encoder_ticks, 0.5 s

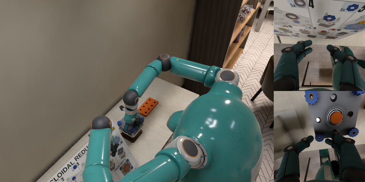R joints 100 22 -77 96 89 -86 -168, 366 83 126, 0 1 -100, -12 -99 0, 30, tips 0 -24 146, 12 23 147, -12 23 146. L joints 125 103 -109 134 -74 79 -40, 313 322 218, -1 -1 -100, -1 -100 1, 39, tips 0 29 145, 12 -27 147, -12 -27 147. Torso joints 472. Base. Camera -83 642 1082, 43 -59 -69, -82 -58 -2
3182,2298,1169,3144,3065,1075,131,30,0,-24,146,12,23,147,-12,23,146,3474,3219,802,3572,1208,2952,1593,39,0,29,145,12,-27,147,-12,-27,147,472,0,0,2048

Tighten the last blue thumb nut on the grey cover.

3181,2297,1169,3145,3064,1075,162,15,0,-20,145,12,14,147,-12,13,147,3474,3218,802,3572,1208,2952,1593,39,0,29,145,12,-27,147,-12,-26,146,472,0,0,2048
